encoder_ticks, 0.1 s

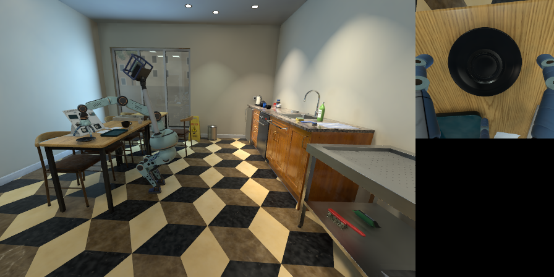R joints -40 45 51 -9 74 76, 504 408 57, 1 -1 -100, 83 -56 1, 142, tips 0 -98 136, 85 49 136, -85 49 136. Torso joints 92. Base. Camera -691 1984 493, 2 -96 -27, -100 -3 2
1595,2561,2628,1946,2891,2910,142,0,-98,136,85,49,136,-85,49,136,92,0,0,2048

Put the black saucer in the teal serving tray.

1596,2564,2628,1946,2890,2910,142,0,-98,137,85,49,137,-85,49,137,93,0,0,2048
